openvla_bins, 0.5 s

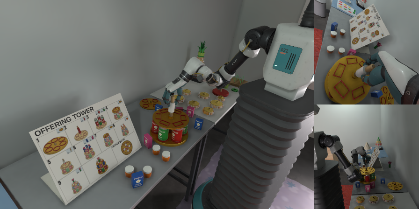R 79 -7 1054, -8 87 49, -94 9 -31, 24, tips 15 27 124, 24 67 126, 5 65 125, -10 43 56, -22 42 51. Base. Camera 721, 6 -86 -50

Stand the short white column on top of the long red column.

127 136 133 127 128 128 24 128 128 128 128 128 128 128 128 128 128 128 128 128 128 128 128 128 128
